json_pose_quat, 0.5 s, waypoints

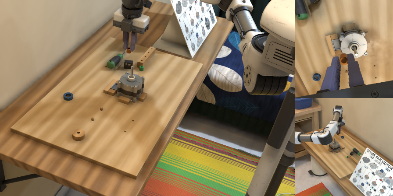R 702 57 204, 1 -1 -100, -96 -26 -1, 14. Base. Camera -33 1008 898, 44 -66 -60, -79 -61 9
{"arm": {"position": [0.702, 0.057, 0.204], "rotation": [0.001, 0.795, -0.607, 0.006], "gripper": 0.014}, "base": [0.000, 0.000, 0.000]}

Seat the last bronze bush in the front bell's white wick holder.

{"arm": {"position": [0.673, 0.069, 0.189], "rotation": [0.002, 0.794, -0.607, 0.002], "gripper": 0.000}}
